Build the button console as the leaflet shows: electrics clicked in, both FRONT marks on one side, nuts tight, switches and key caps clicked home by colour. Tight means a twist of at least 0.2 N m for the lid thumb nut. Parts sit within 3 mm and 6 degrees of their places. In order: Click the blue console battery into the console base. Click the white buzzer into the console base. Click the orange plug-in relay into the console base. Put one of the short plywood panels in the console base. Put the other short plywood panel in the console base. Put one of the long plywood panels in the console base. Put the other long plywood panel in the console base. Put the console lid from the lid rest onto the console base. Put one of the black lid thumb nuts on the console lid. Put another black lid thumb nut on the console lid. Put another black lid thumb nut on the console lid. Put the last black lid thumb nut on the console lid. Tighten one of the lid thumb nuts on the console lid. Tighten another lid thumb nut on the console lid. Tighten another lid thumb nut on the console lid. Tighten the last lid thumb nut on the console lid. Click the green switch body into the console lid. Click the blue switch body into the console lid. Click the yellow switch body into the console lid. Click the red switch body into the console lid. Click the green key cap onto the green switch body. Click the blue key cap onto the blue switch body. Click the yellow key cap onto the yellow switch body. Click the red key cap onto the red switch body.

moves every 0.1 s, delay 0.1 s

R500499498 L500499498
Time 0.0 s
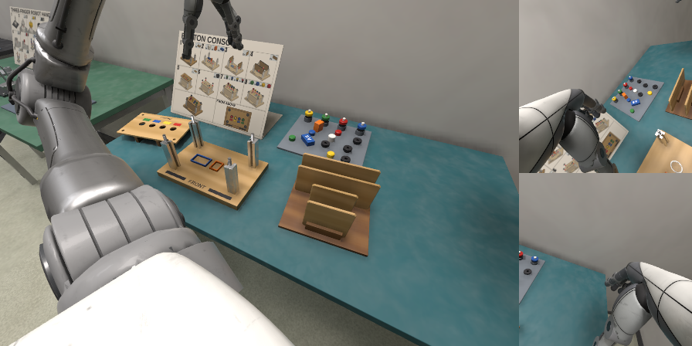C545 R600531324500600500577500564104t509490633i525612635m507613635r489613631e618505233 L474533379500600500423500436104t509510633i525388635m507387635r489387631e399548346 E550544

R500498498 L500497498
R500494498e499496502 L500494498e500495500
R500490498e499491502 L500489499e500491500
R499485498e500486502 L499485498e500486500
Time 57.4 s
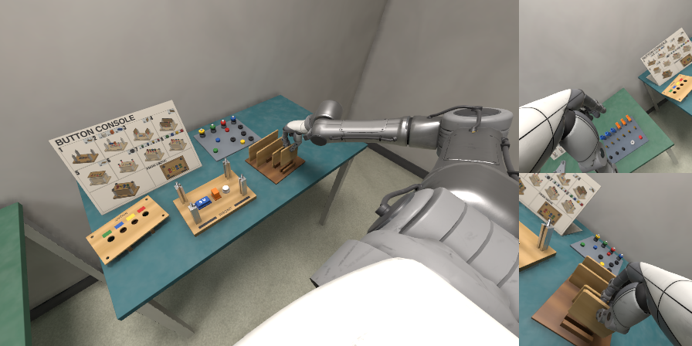C547 R529638418496600504430494572001t517542633i523560634m505559632r489544572e608560338 L345531208500600500561500421104t509510633i525388635m507387635r489387631e375547132 E462547

R478445485500489500500
R462458475499483500500
R451472469499479500500
R446484466499476500500
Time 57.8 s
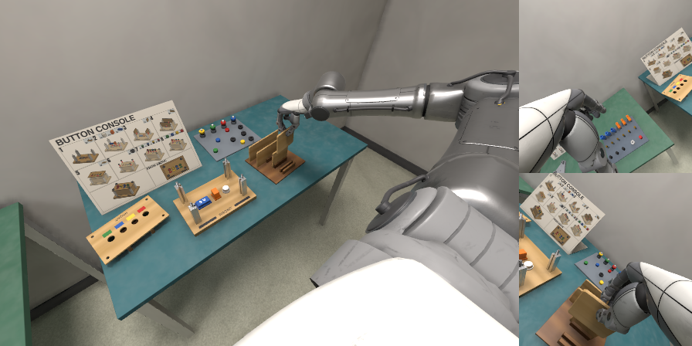C547 R518618411496600504419494558001t517542633i523560634m505559632r489544572e606550340 L345531209500600500561500421104t509510633i525388635m507387635r489387631e375547132 E462547

R443492465499473500500
R443495464500471500500
R442497463500469501500
R442499463499469501500
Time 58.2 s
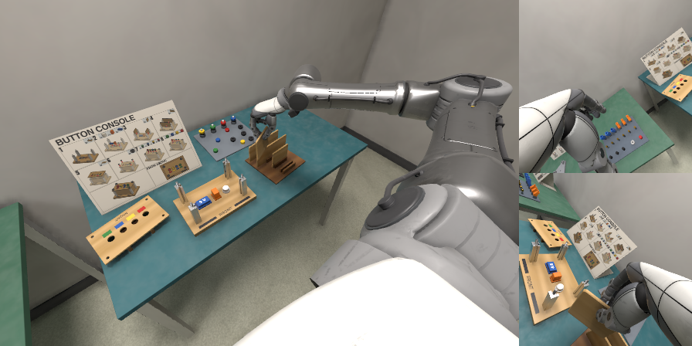C547 R498615398495600502404495528001t517542633i523560634m505559632r489544572e599556346 L345531208500600500561500421104t509510633i525388635m507387635r489387631e375547132 E462547

R442499464499469501500
R443499464500469500500
R443499464500470500500
R443499464499471500500
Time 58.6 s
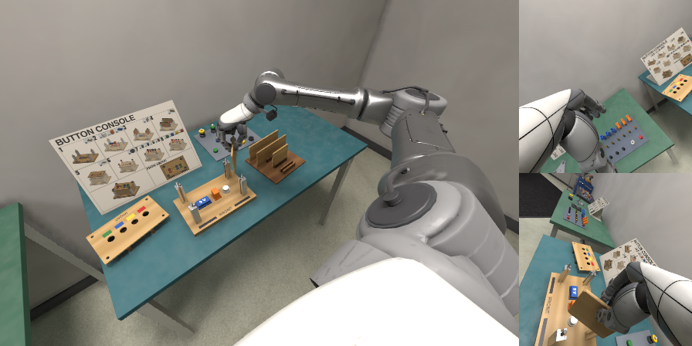C547 R471615382495600500403495478001t517542633i523560634m505559632r489544572e575570358 L345531208500600500561500421104t509510633i525388635m507387635r489387631e375547132 E462547

R443500464499474501500
R444502465500476501500
R450505468500480500500
R458507472500485500500e449507503
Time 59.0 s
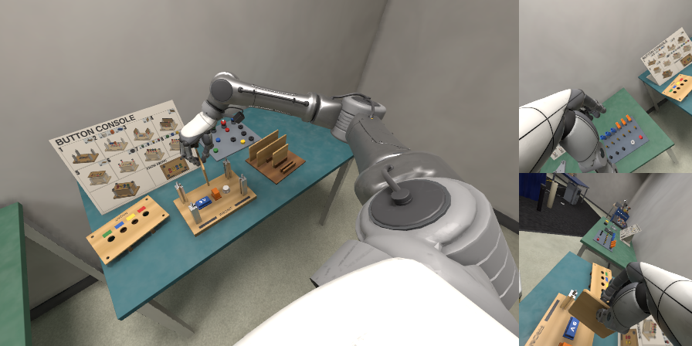C547 R450616369495600497415494447001t517542633i523560634m505559632r489544572e555575362 L345531208500600500561500421104t509510633i525388635m507387635r489387631e376547132 E462547

R470511479500490501500
R482512487500493501500
R493508494
hold
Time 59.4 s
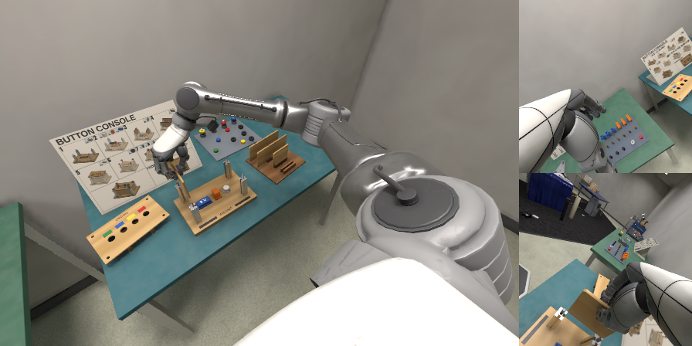C547 R435621359496600496426495433001t517542633i523560634m505559632r489544572e538578362 L346531208500600500561500421104t509510633i525388635m507387635r489387631e376547132 E462547

hold
hold
hold
hold
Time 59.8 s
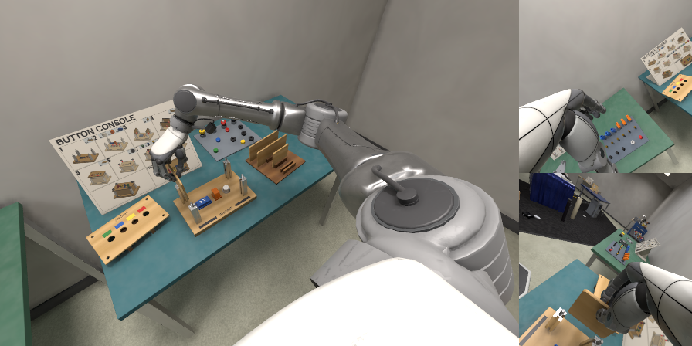C547 R435621359496600496426494433001t517542633i523560634m505559632r489544572e538579362 L346531208500600500561500421104t509510633i525388635m507387635r489387631e376547132 E462547

hold
R503499501
hold
hold
hold
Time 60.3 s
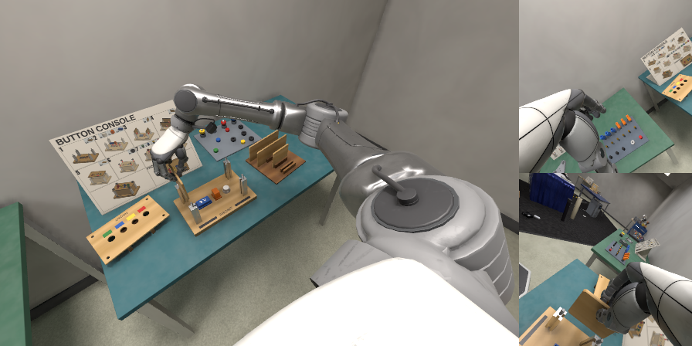C547 R435621360496600496426494433001t517542633i523560634m505559632r489544572e539579362 L346531208500600500561500421104t509510633i525388635m507387635r489387631e376547132 E462547

R504500499501500503500
R506500499502500505500
R506501499501500504500
R503503499
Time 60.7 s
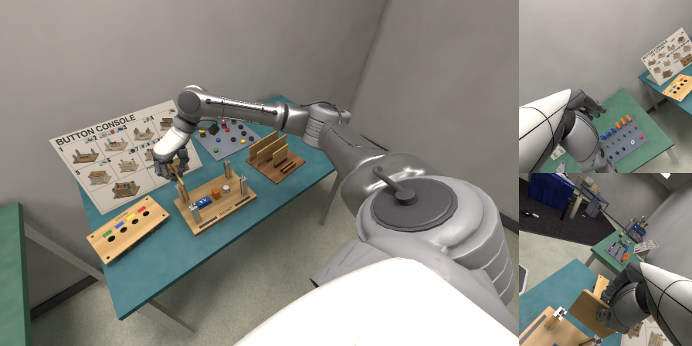C547 R436621360492600498426493433001t517542633i523560634m505559632r489544572e542579362 L346531208500600500561500421104t509510633i525388635m507387635r489387631e376547132 E462547

R501505500
R501505500
R502503499
R502502498
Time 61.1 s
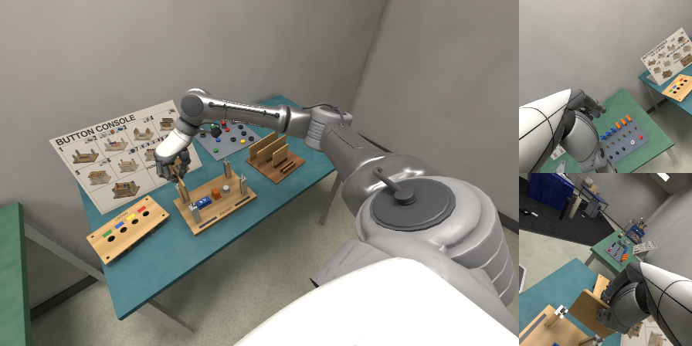C547 R436623360491600498427492433001t517542633i523560634m505559632r489544572e542581361 L346531208500600500561500421104t509510633i525388635m507387635r489387631e376547132 E462547

R502504498
R502507499
R501508500
R501506501
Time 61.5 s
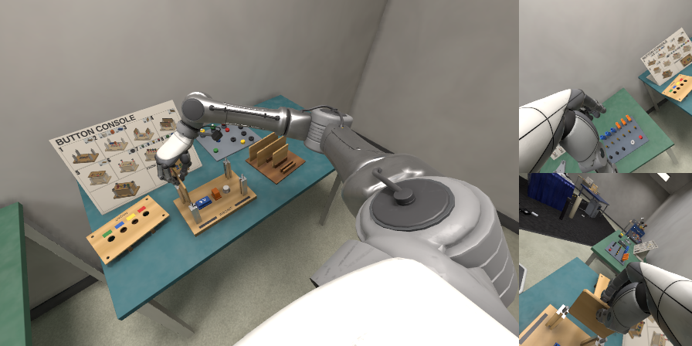C547 R436626359491600498427492433001t517542633i523560634m505559632r489544572e542582361 L346531208500600500561500421104t509510633i525388635m507387635r489387631e376547132 E462547

hold
hold
hold
R502500500
R501501500
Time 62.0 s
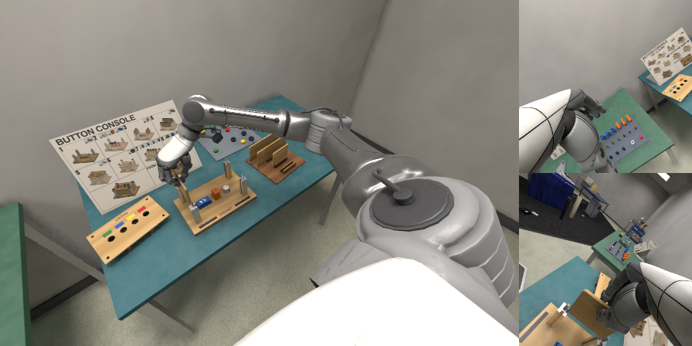C547 R436627359491600498427492433001t517542633i523560634m505559632r489544572e542583361 L346531208500600500561500421104t509510633i525388635m507387635r489387631e376547132 E462547

R501502500
R501503500
R502504500500501501500
R503502499
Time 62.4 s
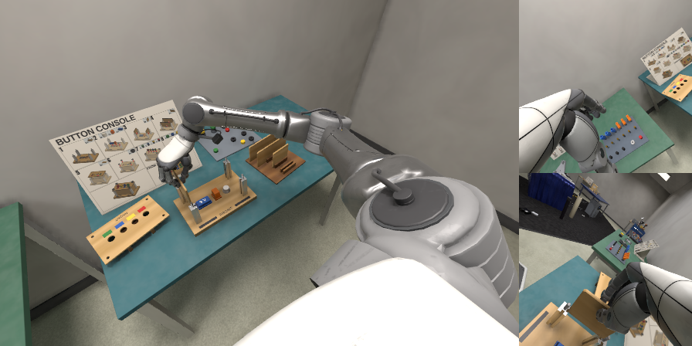C547 R436628359491600498427492433001t517542633i523560634m505559632r489544572e542583360 L346531208500600500561500421104t509510633i525388635m507387635r489387631e376547132 E462547

R503501499
R502503499
R501505499
R501505500
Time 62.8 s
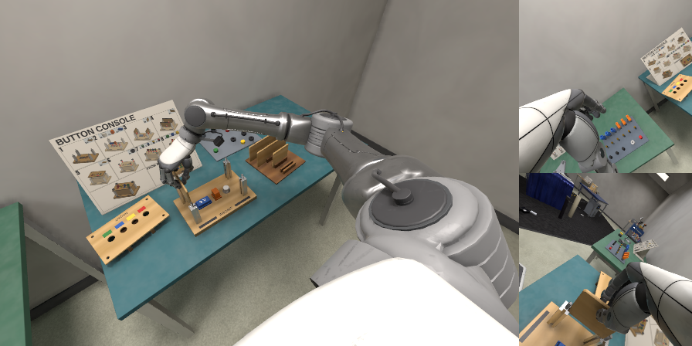C547 R437630359490600498426491433001t517542633i523560634m505559632r489544572e543585360 L346531208500600500561500421104t509510633i525388635m507387635r489387631e376547132 E462547

R501504500
R502504500
hold
hold
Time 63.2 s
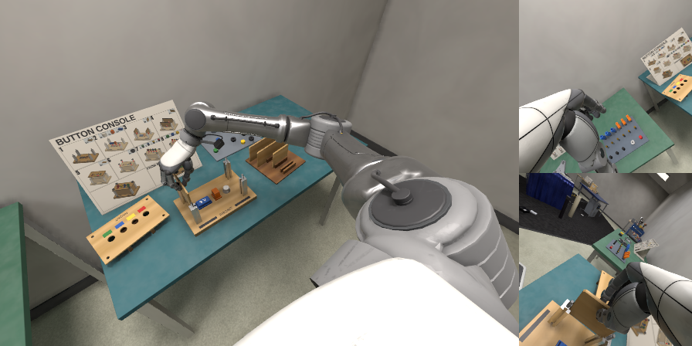C547 R437632359490600498426491433001t517542633i523560634m505559632r489544572e543586360 L346531208500600500561500421104t509510633i525388635m507387635r489387631e376547132 E462547

R501500499
hold
hold
hold
